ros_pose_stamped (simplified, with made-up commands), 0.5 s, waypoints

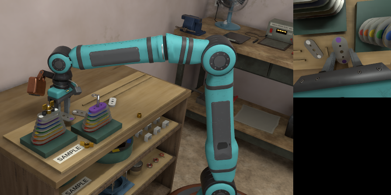R 580 414 57, 0 0 -100, -25 97 0, 43. Camera -362 1136 772, 53 -71 -47, -76 -64 10
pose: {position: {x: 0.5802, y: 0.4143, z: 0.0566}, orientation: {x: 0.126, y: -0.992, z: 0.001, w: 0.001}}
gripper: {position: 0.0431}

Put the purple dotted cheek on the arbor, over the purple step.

pose: {position: {x: 0.5451, y: 0.3922, z: 0.1407}, orientation: {x: -0.127, y: -0.992, z: 0.000, w: 0.001}}
gripper: {position: 0.0342}
